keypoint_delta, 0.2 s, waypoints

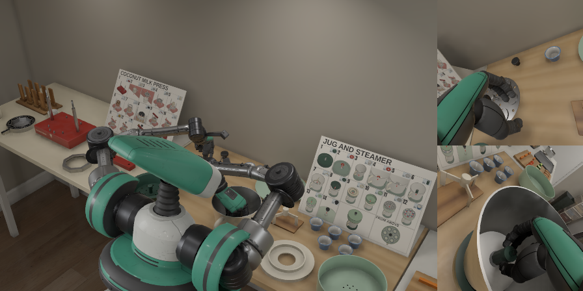R 43 1150 1316, 0 100 0, 87 0 -50, 24, tips 14 25 125, 24 64 125, 6 65 125, -10 43 56, -22 42 51. L -62 1089 1611, -1 100 -1, -20 -1 -98, 38, tips 15 -20 124, 24 -73 125, 6 -74 125, -10 -40 66, -21 -39 60. Base. Camera 1234, -1 54 84, 100 2 0

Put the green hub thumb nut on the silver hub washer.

R502498501500500507502500491t500497500i500505500m500505500r500499500l500500500 L499499500500500496502500505t500500500i500500500m500500500r500500500l500500500 B500500500
